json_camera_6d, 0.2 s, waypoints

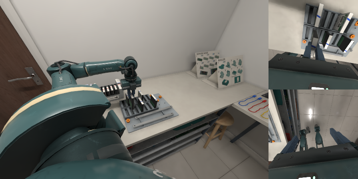R 370 162 154, 0 81 59, 59 48 -65, 110. L -19 41 565, 0 81 59, 94 -20 28, 14. Base. Head 54 36. Camera 534, 0 -81 -59
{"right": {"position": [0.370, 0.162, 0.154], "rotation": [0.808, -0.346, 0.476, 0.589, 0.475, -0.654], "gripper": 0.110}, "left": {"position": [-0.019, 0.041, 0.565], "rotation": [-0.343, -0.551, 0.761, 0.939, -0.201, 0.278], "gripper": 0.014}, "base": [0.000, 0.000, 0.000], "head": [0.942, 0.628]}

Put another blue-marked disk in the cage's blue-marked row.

{"right": {"position": [0.370, 0.162, 0.154], "rotation": [0.808, -0.346, 0.476, 0.589, 0.476, -0.654], "gripper": 0.110}, "left": {"position": [-0.023, 0.004, 0.543], "rotation": [-0.343, -0.551, 0.761, 0.939, -0.201, 0.278], "gripper": 0.000}, "base": [0.000, 0.000, 0.000], "head": [0.939, 0.628]}
